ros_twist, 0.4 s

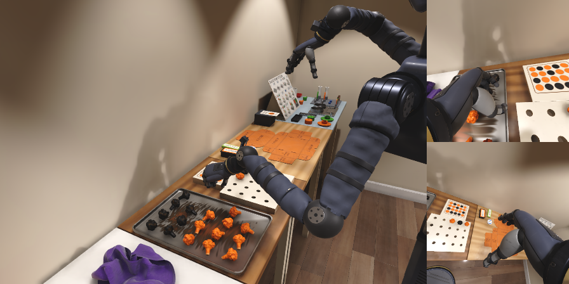R 440 34 476, 0 0 -100, 100 0 0, 96, tips 15 -12 123, 21 106 124, 4 106 125, -13 107 122, -28 104 102. L 534 379 89, 31 -24 -92, -77 -63 -9, 30, tips 15 -16 124, 15 -78 125, 6 -44 74, -10 -40 66, -22 -39 59. Base. Camera -187 1017 673, 69 -60 -40, -66 -75 1

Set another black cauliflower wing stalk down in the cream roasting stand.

right_twist: {linear: {x: 0.000, y: 0.000, z: 0.000}, angular: {x: 0.00, y: 0.00, z: 0.00}}
right_gripper: {position: 0.096}
right_thumb: {thumb_x: 0.000, thumb_y: 0.000, thumb_z: 0.000}
right_index: {index_x: 0.000, index_y: 0.000, index_z: 0.000}
right_middle: {middle_x: 0.000, middle_y: 0.000, middle_z: 0.000}
right_ring: {ring_x: 0.000, ring_y: 0.000, ring_z: 0.000}
right_little: {little_x: 0.000, little_y: 0.000, little_z: 0.000}
left_twist: {linear: {x: -0.047, y: 0.239, z: -0.018}, angular: {x: 0.16, y: 0.03, z: 1.34}}
left_gripper: {position: 0.030}
left_thumb: {thumb_x: 0.000, thumb_y: 0.000, thumb_z: 0.000}
left_index: {index_x: 0.000, index_y: 0.000, index_z: 0.000}
left_middle: {middle_x: 0.000, middle_y: 0.000, middle_z: 0.000}
left_ring: {ring_x: 0.000, ring_y: 0.000, ring_z: 0.003}
left_little: {little_x: 0.002, little_y: 0.000, little_z: 0.002}
cmd_vel: {linear: {x: 0.000, y: 0.000}, angular: {z: 0.000}}
